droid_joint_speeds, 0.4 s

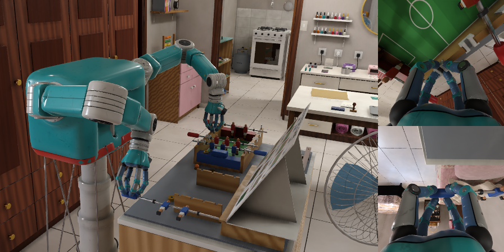R joints 97 46 -102 132 -92 94 -34, 307 -240 97, 7 -52 -85, 73 -56 40, 21, tips 0 -19 121, 20 0 123, 0 16 123, -15 0 122. L joints 58 98 -68 125 -88 73 -47, 337 422 96, 0 1 -100, 2 -100 -1, 15, tips 0 14 123, 13 0 123, 0 -14 123, -15 0 123. Torso joints 489. Base. Camera 852 -1131 675, -36 87 -33, 92 39 4

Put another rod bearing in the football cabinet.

[0.00, 0.00, 0.00, 0.00, 0.00, 0.00, 0.00, 0.95, 0.000, 0.000, 0.000, 0.000, 0.000, 0.000, 0.000, 0.000, 0.000, 0.000, 0.000, 0.000, 0.00, 0.00, 0.00, 0.00, 0.00, 0.00, 0.00, 0.81, 0.000, 0.018, 0.003, 0.021, -0.001, 0.004, -0.001, -0.021, 0.004, -0.022, -0.001, 0.004, 0.000, 0.000, 0.000, 0.000]
